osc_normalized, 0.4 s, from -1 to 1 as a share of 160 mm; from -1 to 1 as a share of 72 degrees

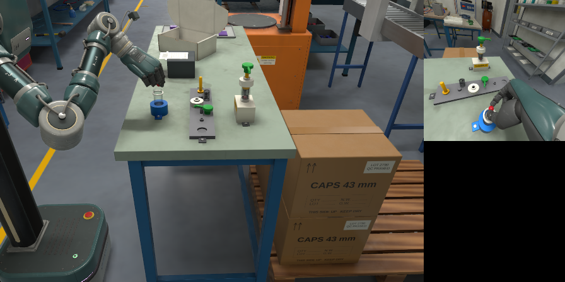R 507 -16 110, 25 34 -91, 79 -61 -1, 2, tips 15 34 124, 16 57 126, 7 44 65, -10 42 58, -22 41 52. Base. Camera 619 -1001 554, 5 83 -56, 100 -5 2

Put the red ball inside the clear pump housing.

[-0.019, 0.002, -0.032, 0.001, -0.004, 0.009, 0.99, -0.001, -0.016, 0.007, 0.001, 0.009, 0.003, 0.001, 0.001, 0.006, -0.001, -0.006, 0.005, 0.005, 0.000, 0.007, 0.000, 0.000, 0.000]
